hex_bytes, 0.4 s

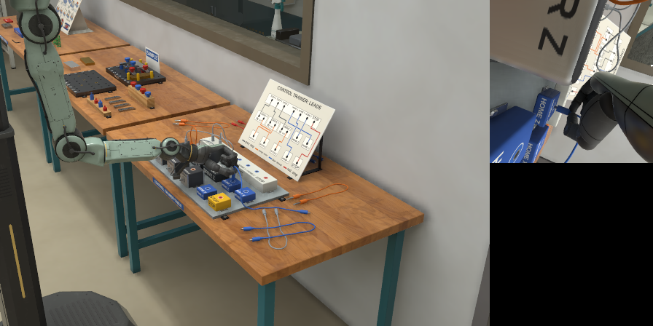R -22 1000 1960, 84 37 -40, 43 -1 90, 0, tips 21 46 128, 25 64 131, 8 52 83, -13 48 74. Base. Camera 1078, 0 44 90, 100 -1 0

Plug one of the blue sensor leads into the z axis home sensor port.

8737EE827800800800FFF8018117F88067DE7E38018027CD8008137C3800800800
